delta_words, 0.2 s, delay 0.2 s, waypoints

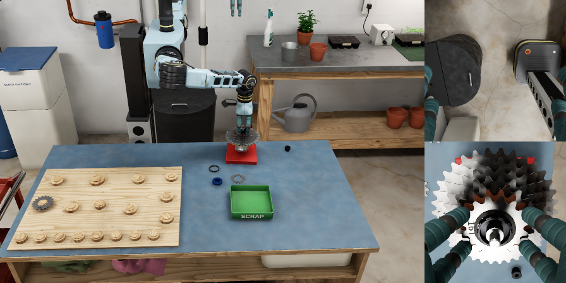R 130 887 1374, 0 100 0, 5 0 100, 46, tips 19 -31 131, 19 32 131, -19 32 131, -19 -32 131. L 128 633 2160, 0 100 0, 0 0 -100, 112, tips 19 66 131, 19 -66 131, -19 -66 131, -19 66 131. Base. Camera 1031, 0 57 82, 100 0 0

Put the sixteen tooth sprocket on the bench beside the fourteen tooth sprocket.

R down 1 cw 1 close 20t499502500i500493500m500493500r500507500 L right 0 B500500501
